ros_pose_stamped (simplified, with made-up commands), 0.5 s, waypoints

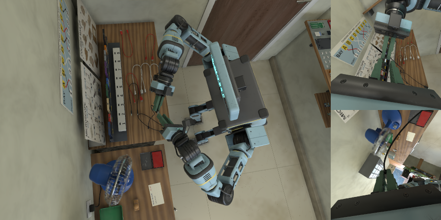R 532 29 439, 42 78 -46, -77 4 -64, 7. L 518 77 458, 30 -85 -42, -77 4 -64, 22. Base. Camera 669 304 1436, -17 -25 -95, -97 22 11
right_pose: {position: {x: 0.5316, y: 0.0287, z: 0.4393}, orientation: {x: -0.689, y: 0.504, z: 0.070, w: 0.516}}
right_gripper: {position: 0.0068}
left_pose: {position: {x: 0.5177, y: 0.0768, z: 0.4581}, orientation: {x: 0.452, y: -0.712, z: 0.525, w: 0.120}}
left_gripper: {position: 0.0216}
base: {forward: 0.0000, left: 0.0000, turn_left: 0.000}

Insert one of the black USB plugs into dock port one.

right_pose: {position: {x: 0.5321, y: 0.0282, z: 0.4392}, orientation: {x: -0.689, y: 0.504, z: 0.070, w: 0.516}}
right_gripper: {position: 0.0000}
left_pose: {position: {x: 0.5276, y: 0.0570, z: 0.4468}, orientation: {x: 0.448, y: -0.711, z: 0.527, w: 0.122}}
